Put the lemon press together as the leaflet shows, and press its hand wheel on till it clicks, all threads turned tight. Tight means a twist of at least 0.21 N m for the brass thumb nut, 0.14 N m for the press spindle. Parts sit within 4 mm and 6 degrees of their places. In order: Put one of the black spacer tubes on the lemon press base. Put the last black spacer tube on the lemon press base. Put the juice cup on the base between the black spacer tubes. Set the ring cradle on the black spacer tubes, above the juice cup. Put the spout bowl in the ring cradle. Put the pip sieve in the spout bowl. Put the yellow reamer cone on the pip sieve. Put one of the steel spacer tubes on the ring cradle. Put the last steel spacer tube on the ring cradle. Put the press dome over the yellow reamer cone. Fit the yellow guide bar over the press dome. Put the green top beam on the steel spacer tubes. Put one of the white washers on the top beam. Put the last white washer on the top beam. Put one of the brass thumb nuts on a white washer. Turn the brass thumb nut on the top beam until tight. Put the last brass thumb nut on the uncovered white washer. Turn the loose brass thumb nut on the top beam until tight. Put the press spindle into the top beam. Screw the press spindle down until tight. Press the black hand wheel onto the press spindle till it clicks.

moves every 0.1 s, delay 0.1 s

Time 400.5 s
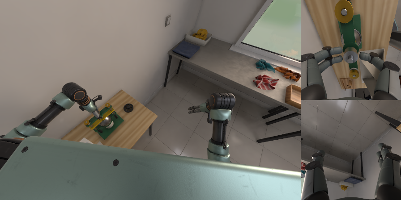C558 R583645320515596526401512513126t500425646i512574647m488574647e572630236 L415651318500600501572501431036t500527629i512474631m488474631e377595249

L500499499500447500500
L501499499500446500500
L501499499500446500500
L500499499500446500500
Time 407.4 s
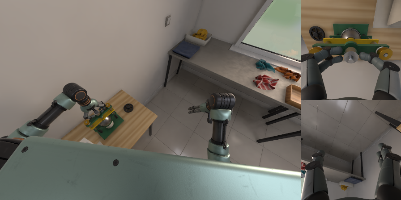C558 R583645320515596526401512513126t500425646i512574647m488574647e572630237 L415651319500600500441500419036t500527629i512474631m488474631e378597249

L500499499501446500500
L501499498500446500500
L501499499500446500500
L500499499501447500500
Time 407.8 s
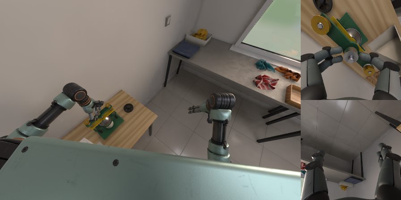C558 R583645320515596526401512513126t500425646i512574647m488574647e572630236 L415651318500600500520500402036t500527629i512474631m488474631e378597249

L500499499501447500500
L501499498500445500500
L501499499500445500500
L500499499501446500500
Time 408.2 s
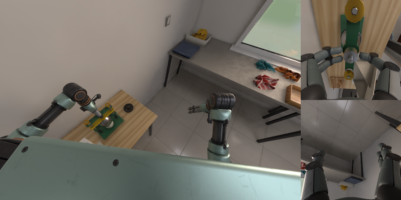C558 R583645320515596526401512513126t500425646i512574647m488574647e572630236 L415652318500600500585500447036t500527629i512474631m488474631e378597249

L500499499501446500500
L501499498500446500500
L501499499500446500500
L500499499500450500500
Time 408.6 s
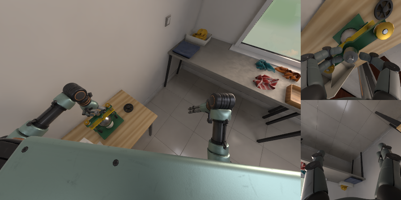C558 R583645320515596526401512513126t500425646i512574647m488574647e572630236 L415652318500600500596500527036t500527629i512474631m488474631e378597248

L500499499500468500500
hold
hold
hold
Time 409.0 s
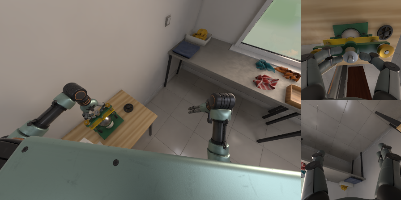C558 R583645320515596526401512513126t500425646i512574647m488574647e572630236 L415652319500600500573500569036t500527629i512474631m488474631e378597249

Lt500494500i500506500m500505500
L501499498501501500500
L501499498501502500500m500505500
L500498499500503500500t500502500i500506500m500505500
L500499499500505500500i500506500m500505500
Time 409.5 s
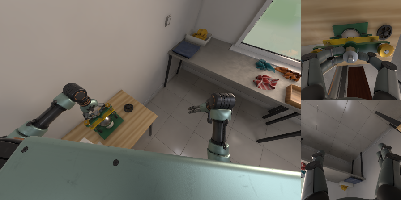C558 R583645320515596526401512513126t500425646i512574647m488574647e572630236 L415652318500600500574500567027t500523630i512479631m488479631e377596248

L500499498500508500500t500501499i500501499m500501499
L501499499500516500500t500497498i500503498m500503498
L501499500500526500500t500493497i500504497m500504498
L501499500500538500500t500492497i500506497m500505498
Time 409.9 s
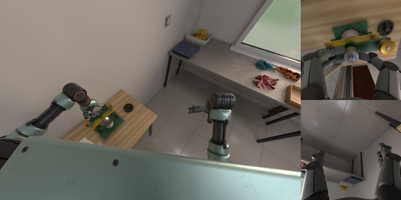C558 R583645320515595526401512513126t500425646i512574647m488574647e572630237 L415652318500600500583500556026t500524629i512481631m488481630e378596249

L501499500500548500500t500492497i500508497m500507497
L501499499500551500500
L501499499500552500500
L501499499500552500500
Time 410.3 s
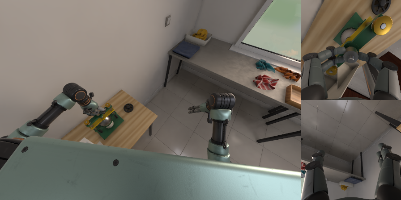C558 R583645320515596526401512513126t500425646i512574647m488574647e572630237 L415652319500600500600500493024t500522629i512481631m488481630e378597249

L501499499500553500500
L501499499500551500500
L502499499500552500500
L502499499500551500500
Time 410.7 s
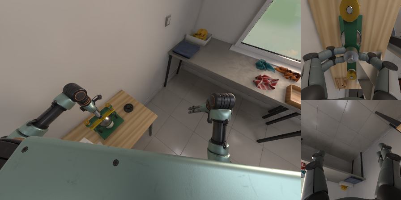C558 R583645320515596526401512513126t500425646i512574647m488574647e572630237 L415652318500600500565501424024t500523629i512481631m488481630e378597248

L501498499500551500500
L501498499499552500500
L502499499499551500500
L501499499500552500500
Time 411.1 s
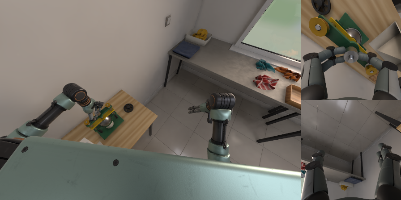C558 R583645320515596526401512513126t500425646i512574647m488574647e572630236 L415652319500600500494500400024t500523629i512481631m488481631e378597248

L501499498500552500500
L501499498500553501500
L501499498500552501500
L501499498500552500500
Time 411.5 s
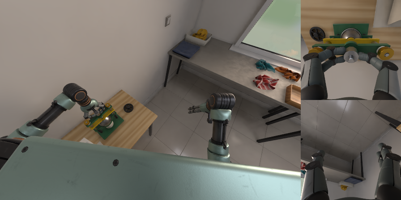C558 R583645320515596526401512513126t500425646i512574647m488574647e572630236 L415652319500600500425500434024t500523629i512481631m488482630e378597248

L501499498499551500500
L501498498500552501500
L500498499500552501500
L500499499500553500500
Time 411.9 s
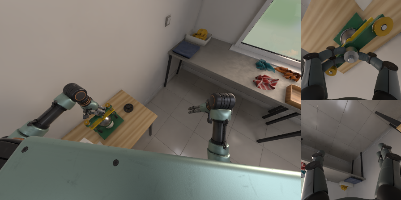C558 R583645320515596526401512513126t500425646i512574647m488574647e572630236 L415652318500600500400500506024t500523629i512481631m488482631e378597248

L500499499500552500500
L500499499500552501500
L500498499500552501500
L500498499500551500500
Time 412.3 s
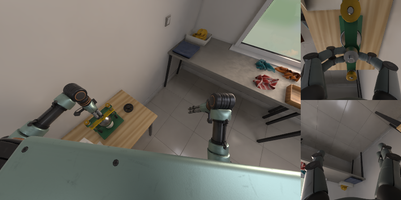C558 R583645320515596526401512513126t500425646i512574647m488574647e572630236 L415652318500600500434500575024t500523629i512481631m488481631e378597248

L500499499500551500500
L500499499500551500500
L500498499500547500500
L501498499501530500500
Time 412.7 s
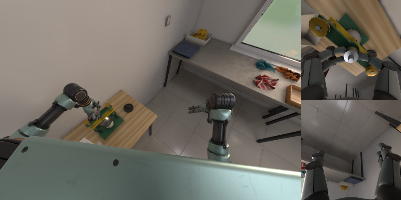C558 R583645320515596526401512513126t500425646i512574647m488574647e572630237 L415652318500600500506500600024t500523629i512481631m488481631e378598248

L501498499501511500500
hold
hold
hold
